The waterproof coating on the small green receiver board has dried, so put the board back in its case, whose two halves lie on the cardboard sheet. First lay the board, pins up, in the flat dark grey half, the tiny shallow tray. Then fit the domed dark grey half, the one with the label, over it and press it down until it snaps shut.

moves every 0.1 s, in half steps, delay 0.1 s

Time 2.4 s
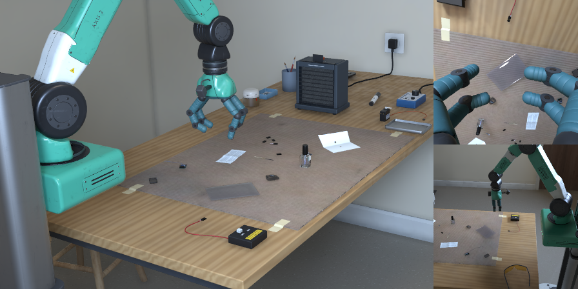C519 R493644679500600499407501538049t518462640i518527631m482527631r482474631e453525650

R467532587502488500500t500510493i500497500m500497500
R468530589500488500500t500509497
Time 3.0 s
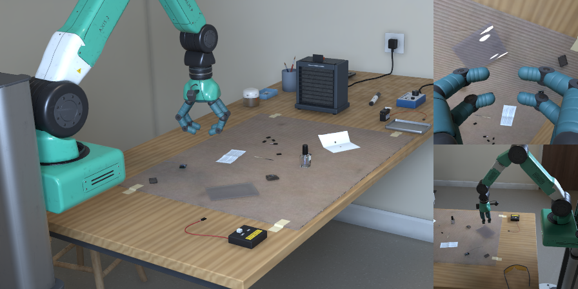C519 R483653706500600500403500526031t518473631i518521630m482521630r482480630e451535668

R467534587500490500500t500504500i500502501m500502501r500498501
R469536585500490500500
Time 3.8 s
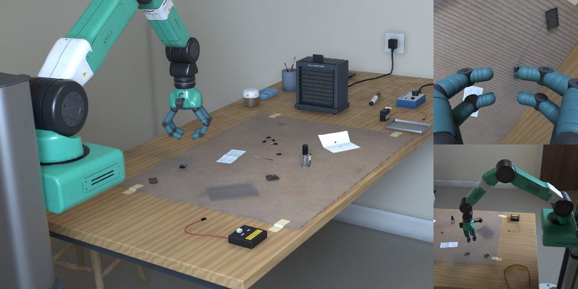C519 R471668739500600500401500514027t518478631i518522631m482522631r482478631e446556690

R483524544502496500500
R488520533502498500500
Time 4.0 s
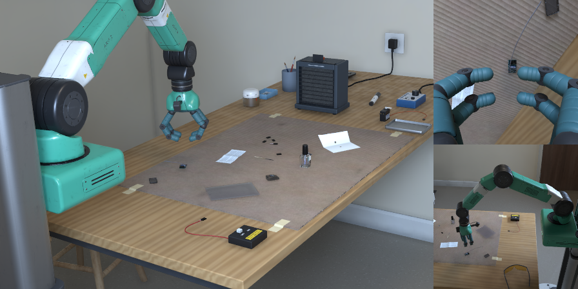C519 R469671745500600499401500513027t518478631i518522631m482522631r482478631e445560693

R494510517
hold
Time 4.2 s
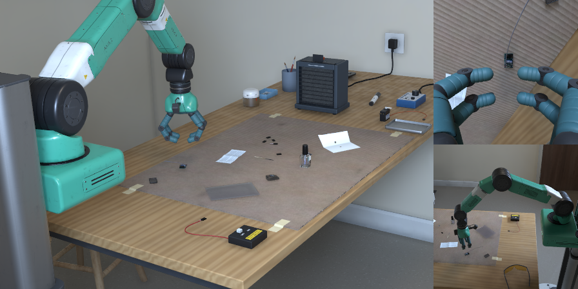C519 R468673747500600500401500512027t518478631i518522631m482522631r482478631e444562694

R500500500
hold
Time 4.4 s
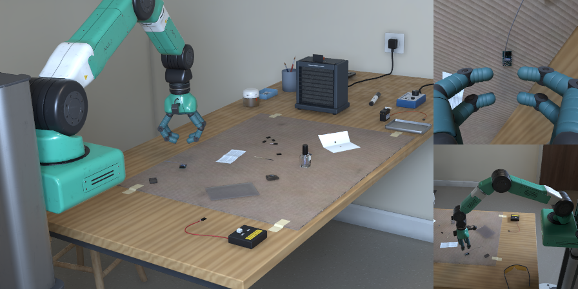C519 R467673748500600500401500512027t518478631i518522631m482522631r482478631e444562694

hold
R500512502
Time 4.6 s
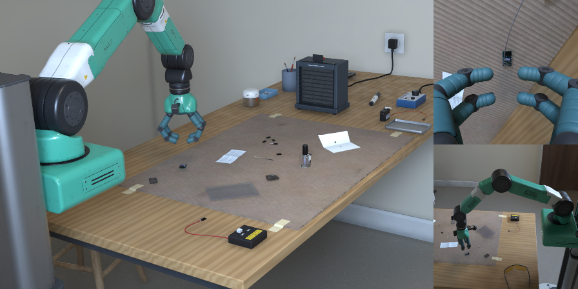C519 R467673748500600500401500512027t518478631i518522631m482522631r482478631e444562694

R499524506
R499540510
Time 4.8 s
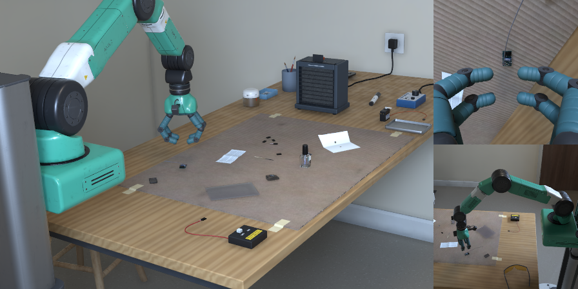C519 R467675748500600500401500512027t518478631i518522631m482522631r482478631e444564695

R499550514
R499554512
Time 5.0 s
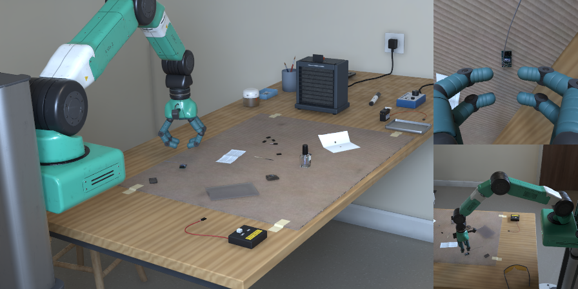C519 R467680750500600500401500512027t518478631i518522631m482522631r482478631e445568697

R499552510
R499542506
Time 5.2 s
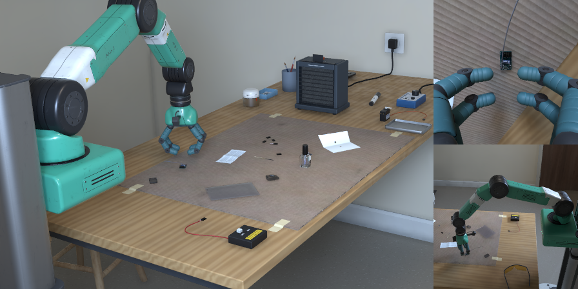C519 R467684750500600500401500512027t518478631i518522631m482522631r482478631e445570698

R500530504
R500516500
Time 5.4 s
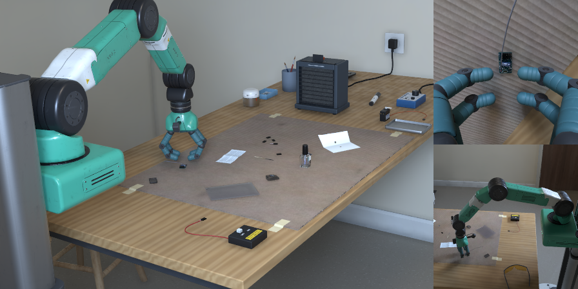C519 R467689751500600500401500512027t518478631i518522631m482522631r482478631e445575699

R500506500
hold
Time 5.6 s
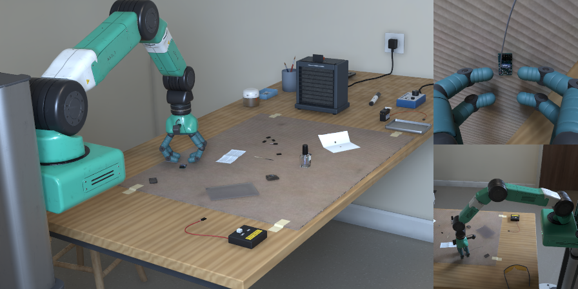C519 R467689751500600500401500512027t518478631i518522631m482522631r482478631e445576699

hold
R500502500
R500506500
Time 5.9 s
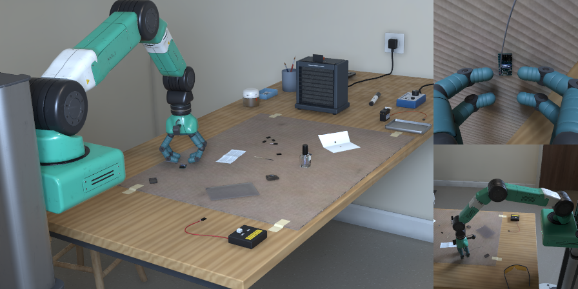C519 R467689751500600500401500512027t518478631i518522631m482522631r482478631e445576699

R500510500
R500512500
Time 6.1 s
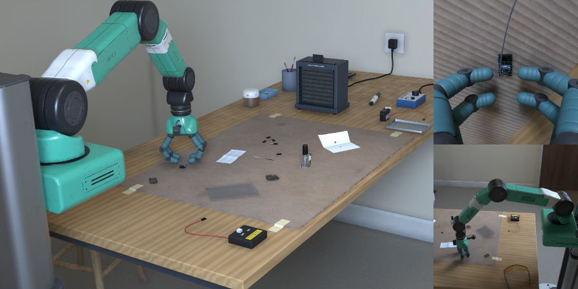C519 R467690751500600500401500512027t518478631i518522631m482522631r482478631e445577700

R500510500
R500508500
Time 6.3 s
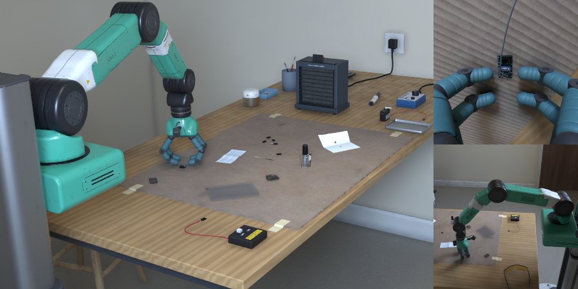C519 R467691751500600500401500512027t518478631i518522631m482522631r482478631e445577700

R500506500
R500506500
